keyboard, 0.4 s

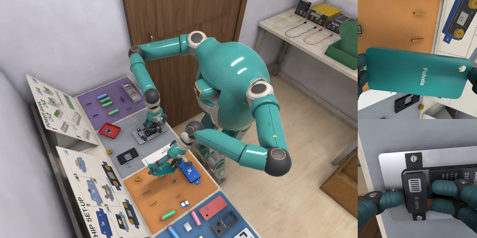R -123 991 751, 2 100 0, -84 2 -54, 30, tips 0 -24 130, 12 23 130, -12 23 130. L -68 878 442, -54 79 -29, -63 -61 -49, 120, tips 0 70 145, 12 -66 147, -12 -68 147. Base. Camera 1008, 0 78 63, 100 0 0

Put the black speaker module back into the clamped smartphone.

R> r7 middle 0 1 0 L> x15
